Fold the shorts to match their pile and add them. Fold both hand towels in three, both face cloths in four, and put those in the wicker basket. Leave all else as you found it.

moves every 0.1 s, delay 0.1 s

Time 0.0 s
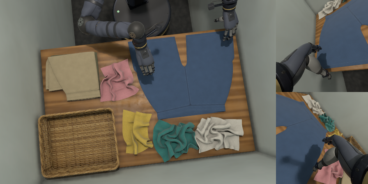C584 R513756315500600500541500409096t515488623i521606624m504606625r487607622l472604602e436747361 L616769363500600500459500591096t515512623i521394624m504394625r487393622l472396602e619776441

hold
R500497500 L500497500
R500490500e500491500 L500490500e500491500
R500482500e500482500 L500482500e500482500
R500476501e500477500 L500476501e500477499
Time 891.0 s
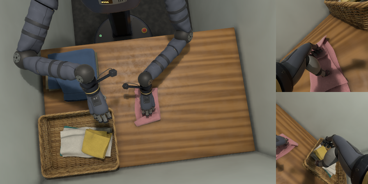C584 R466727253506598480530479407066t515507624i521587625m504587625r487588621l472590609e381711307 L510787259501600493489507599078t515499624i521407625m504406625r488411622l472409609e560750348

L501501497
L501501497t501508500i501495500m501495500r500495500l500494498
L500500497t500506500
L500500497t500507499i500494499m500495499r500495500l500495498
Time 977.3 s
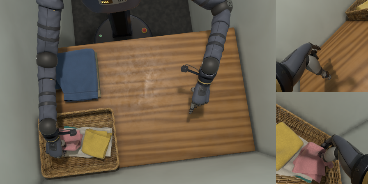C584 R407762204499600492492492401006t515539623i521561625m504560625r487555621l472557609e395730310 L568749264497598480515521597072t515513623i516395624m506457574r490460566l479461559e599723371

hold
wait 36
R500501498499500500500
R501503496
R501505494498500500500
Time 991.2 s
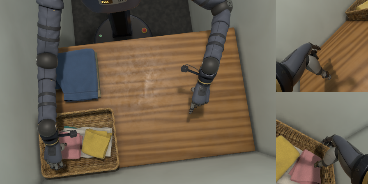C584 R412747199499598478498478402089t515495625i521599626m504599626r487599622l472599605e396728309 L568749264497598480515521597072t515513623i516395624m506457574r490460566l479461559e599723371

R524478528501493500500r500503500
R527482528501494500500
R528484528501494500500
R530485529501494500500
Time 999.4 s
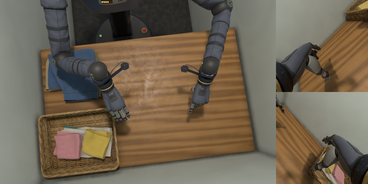C584 R483727257510597478543476413096t515488623i521606624m504606625r487607622l472603603e410737312 L568749264497598480515521597072t515512623i516395624m506457575r490460566l479461559e599723371

Li505499500m498458547r497470552l498488540
Lm499446537r497444551l493456547
Lm500452518r497441528l491434528
Lm500472502r501465507l492447505
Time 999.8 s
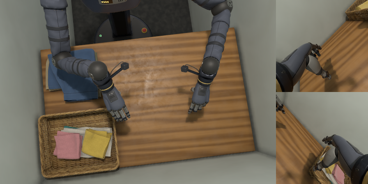C584 R483727257510597478543476413096t515488623i521606624m504606625r487607622l472603603e410737312 L568749264497598480515521597094t515512623i521394624m504413625r487423622l475439607e599723371

Lm500487499r501482498l499474494
Lr501491498l501493497
Lm500498500l502497498
Ll500497498
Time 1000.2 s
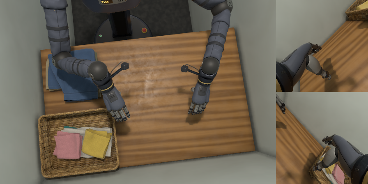C584 R483727257510597478543476413096t515488623i521606624m504606625r487607622l472603603e410737312 L568749264497598480515521597096t515513623i521394624m504394625r488395622l472398604e599723371

hold
Ll500499500
hold
Ll501500500
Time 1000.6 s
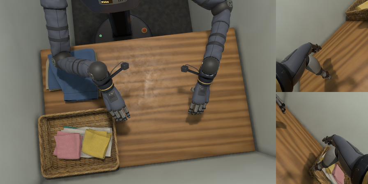C584 R483727257510597478543476413096t515488623i521606624m504606625r487607622l472603603e410737312 L568749264497598480515521597096t515513623i521394624m504394625r488394622l472396602e599723371

hold
Ll500499500
hold
hold
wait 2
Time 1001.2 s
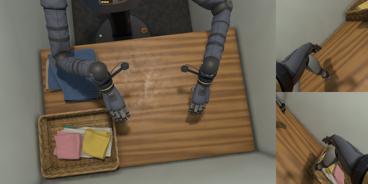C584 R483727257510597478543476413096t515488623i521606624m504606625r487607622l472603603e410737312 L568749264497598480515521597096t515513623i521394624m504394625r488394622l473397603e599723371

hold
hold
hold
hold
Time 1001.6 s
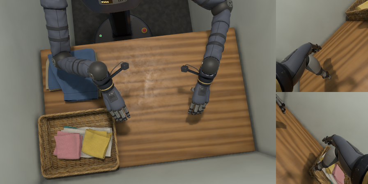C584 R483727257510597478543476413096t515488623i521606624m504606625r487607622l472603603e410737312 L568749264497598480515521597096t515513623i521394624m504394625r488394622l473397603e599723371

hold
hold
hold
hold
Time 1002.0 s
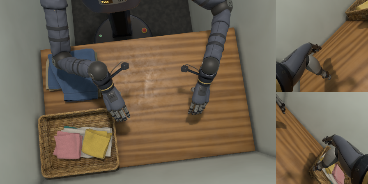C584 R483727257510597478543476413096t515488623i521606624m504606625r487607622l472603603e410737312 L568749264497598480515521597096t515513623i521394624m504394625r488394622l473397603e599723371

done
